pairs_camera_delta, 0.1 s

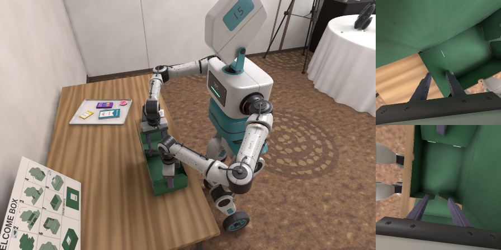R -168 113 1203, -1 76 65, -94 22 -26, 63. L -79 263 1053, 0 72 70, 0 -70 72, 48. Base. Camera 953, 0 -76 -65

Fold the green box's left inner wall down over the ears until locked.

R: position x=+2 y=+9 z=+11 rotation rx=+0.3 ry=+0.3 rz=-0.3 grip=+2 | L: position x=+0 y=+9 z=+4 rotation rx=-3.8 ry=-0.1 rz=+0.1 grip=-1 | base forward=+0 left=+0 turn_left=+0.0
